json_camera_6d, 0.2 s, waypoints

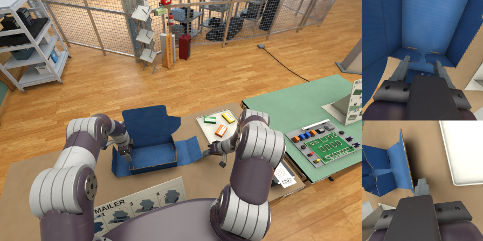R 140 192 975, -57 37 74, 82 21 53, 0. L -283 179 912, -1 63 77, 21 76 -62, 64. Base. Camera 905, 0 -64 -77
{"right": {"position": [0.140, 0.192, 0.975], "rotation": [-0.040, -0.907, 0.419, 0.821, 0.209, 0.531], "gripper": 0.000}, "left": {"position": [-0.283, 0.179, 0.912], "rotation": [0.978, -0.154, 0.137, 0.206, 0.759, -0.617], "gripper": 0.064}, "base": [0.000, 0.000, 0.000]}

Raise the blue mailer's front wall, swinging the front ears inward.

{"right": {"position": [0.139, 0.194, 0.979], "rotation": [-0.031, -0.908, 0.417, 0.825, 0.213, 0.524], "gripper": 0.000}, "left": {"position": [-0.282, 0.192, 0.921], "rotation": [0.978, -0.162, 0.134, 0.210, 0.748, -0.630], "gripper": 0.066}, "base": [0.000, 0.000, 0.000]}
